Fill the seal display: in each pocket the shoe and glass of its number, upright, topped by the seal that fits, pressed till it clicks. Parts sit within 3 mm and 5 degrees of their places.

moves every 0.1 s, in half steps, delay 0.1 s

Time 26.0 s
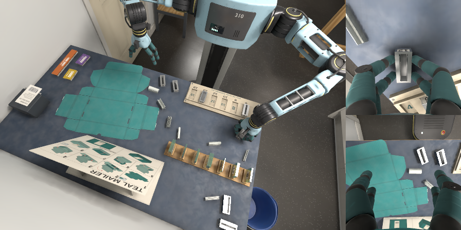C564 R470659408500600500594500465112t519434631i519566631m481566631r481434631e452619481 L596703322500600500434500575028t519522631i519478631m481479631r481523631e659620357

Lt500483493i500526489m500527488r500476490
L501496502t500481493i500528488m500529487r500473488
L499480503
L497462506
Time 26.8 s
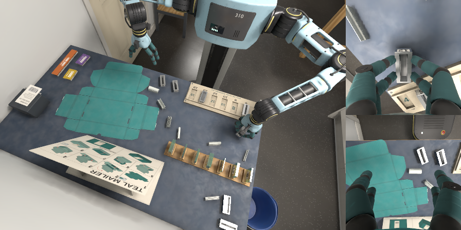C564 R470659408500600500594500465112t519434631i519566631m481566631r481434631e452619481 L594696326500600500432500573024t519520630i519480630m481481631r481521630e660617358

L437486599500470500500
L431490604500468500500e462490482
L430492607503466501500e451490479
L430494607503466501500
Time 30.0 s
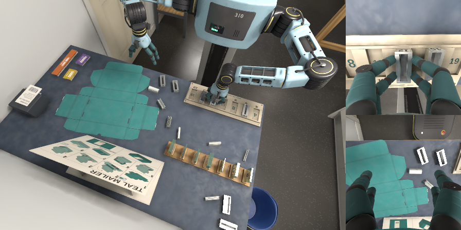C564 R470659408500600500594500465112t519434631i519566631m481566631r481434631e452619481 L564699370500600501407499537024t519520630i519480630m481481631r481521630e634620350

hold
hold
hold
hold
Lt500491497i500514495m500515495r500486495
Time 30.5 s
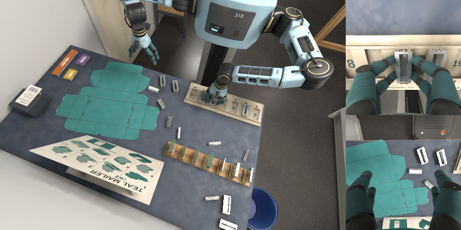C564 R470659408500600500594500465112t519434631i519566631m481566631r481434631e452619481 L564700371501600500407501537025t519521630i519480631m481480631r481522630e633620350

Lt500501500i500501500m500501500r500501500
Lt500502500i500498500m500498500r500502500
Lt500504500i500496500m500496500r500504500
Lt500506500i500493500m500492500r500505500
Lt500506500i500493500m500492500r500506500
Lt500503500i500496500m500495500r500503500
Lt500501501
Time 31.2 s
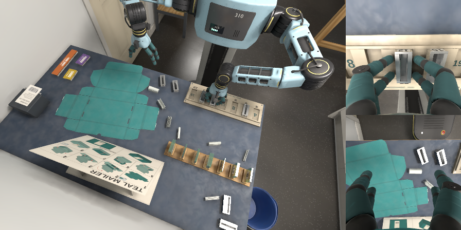C564 R470659408500600500594500465112t519434631i519566631m481566631r481434631e452619481 L564700371501600500407501537037t519527630i519473631m481473631r481527630e633620350

L502490499
L502470499
L506456490500504500500t500502500i500498500m500498500r500502500
L513454474500510500500r500502501e523470503
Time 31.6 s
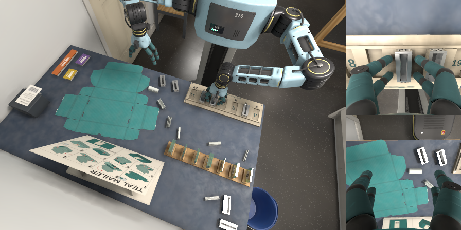C564 R470659408500600500594500465112t519434631i519566631m481566631r481434631e452619481 L564699370500600500407501537040t519528631i519472631m481471631r481528630e634620350

L519462452500520500500i500498500
L522472439501530502500
L526480432501540502500
L525484430500544500500
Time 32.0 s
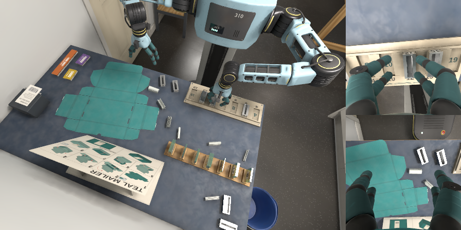C564 R470659408500600500594500465112t519434631i519566631m481566631r481434631e452619481 L567691362500600500412500548044t519530631i519470631m481470631r481530631e641615351

L525486430500544500500
L525486430497544499500
L525486430498544501500
L525486430498544501500
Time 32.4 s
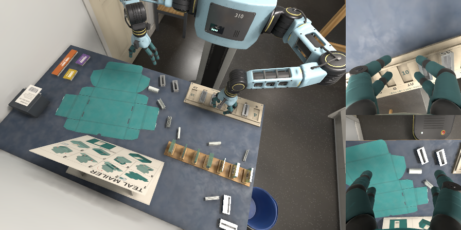C564 R470659408500600500594500465112t519434631i519566631m481566631r481434631e452619481 L570689352500600501426499567044t519530631i519470631m481470631r481530631e644615352

L527486431500544500500
L526486432499546498500
L525486430499546498500
L525486430498544501500
